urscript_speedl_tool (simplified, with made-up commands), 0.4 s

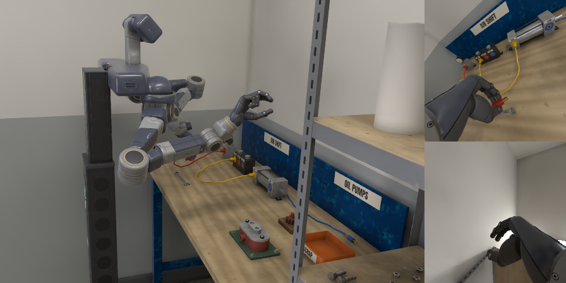R 204 278 1431, 94 -19 -27, -2 -85 52, 26, tips 15 27 124, 24 68 125, 7 68 125, -10 40 66, -21 39 60. L -84 606 1829, -3 100 -5, -74 -6 -67, 9, tips 15 -33 124, 24 -57 125, 6 -57 125, -10 -41 57, -22 -41 51. Base. Camera 745, 1 28 96, 100 -3 0

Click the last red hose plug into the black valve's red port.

right: speedl(in_tool([0.001, 0.001, 0.000, 0.00, 0.00, 0.00]), a=5)
right: rq_move(187)
right: set_thumb([0.000, 0.000, 0.000])
right: set_index([0.000, 0.000, 0.000])
right: set_middle([0.000, 0.000, 0.000])
right: set_ring([0.000, 0.000, 0.000])
right: set_little([0.000, 0.000, 0.000])
left: speedl(in_tool([-0.056, -0.194, 0.000, -0.08, 0.09, -1.20]), a=5)
left: rq_move(255)
left: set_thumb([0.000, 0.000, 0.000])
left: set_index([0.000, 0.000, 0.000])
left: set_middle([0.000, 0.000, 0.000])
left: set_ring([-0.001, -0.003, -0.001])
left: set_little([0.000, 0.000, 0.000])
set_base([0.000, 0.000, 0.000])
